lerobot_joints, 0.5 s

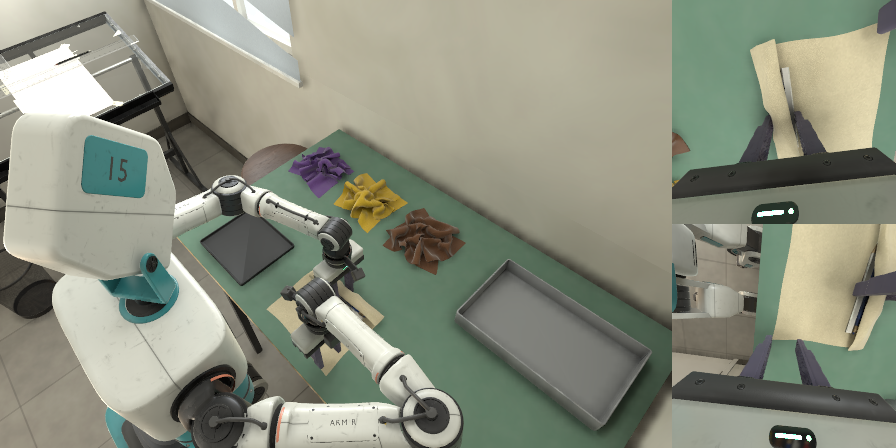R joints 99 48 -99 137 -88 84 -2, 299 -159 62, 0 0 -100, 100 1 0, 44. L joints 80 4 -85 80 80 -92 -15, 452 -42 16, 0 0 -100, -100 -1 0, 41. Torso joints 276. Base. Camera 82 -532 1025, 40 52 -76, 74 -67 -7
{"right_j1.pos": 98.9, "right_j2.pos": 47.8, "right_j3.pos": -99.2, "right_j4.pos": 136.8, "right_j5.pos": -87.8, "right_j6.pos": 83.6, "right_j7.pos": -2.2, "right_grip.pos": 34, "left_j1.pos": 80.0, "left_j2.pos": 4.0, "left_j3.pos": -85.5, "left_j4.pos": 79.7, "left_j5.pos": 79.5, "left_j6.pos": -92.0, "left_j7.pos": -14.5, "left_grip.pos": 32, "t1.pos": 275.8, "forward.pos": 0.0, "left.pos": 0.0, "turn_left.pos": 0.0}

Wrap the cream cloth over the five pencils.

{"right_j1.pos": 98.9, "right_j2.pos": 47.8, "right_j3.pos": -99.2, "right_j4.pos": 136.8, "right_j5.pos": -87.8, "right_j6.pos": 83.6, "right_j7.pos": -2.3, "right_grip.pos": 34, "left_j1.pos": 80.0, "left_j2.pos": 4.0, "left_j3.pos": -85.5, "left_j4.pos": 79.7, "left_j5.pos": 79.5, "left_j6.pos": -92.0, "left_j7.pos": -14.5, "left_grip.pos": 42, "t1.pos": 275.8, "forward.pos": -0.1, "left.pos": 0.0, "turn_left.pos": 0.0}
